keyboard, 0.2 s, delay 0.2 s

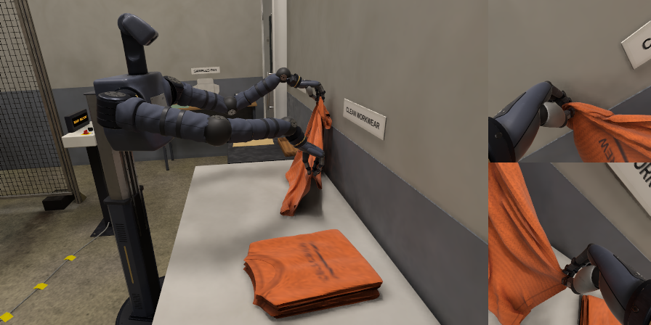R 250 481 1123, 0 100 0, 100 0 5, 1, tips 15 34 125, 22 50 126, 5 51 126, -12 47 122, -28 49 109. L 360 276 1525, 42 91 2, -91 42 -4, 0, tips 16 -49 122, 19 -62 127, 3 -56 125, -13 -52 122, -27 -53 109. Base. Camera 1499, -2 36 93, 100 5 0

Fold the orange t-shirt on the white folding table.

R> x1
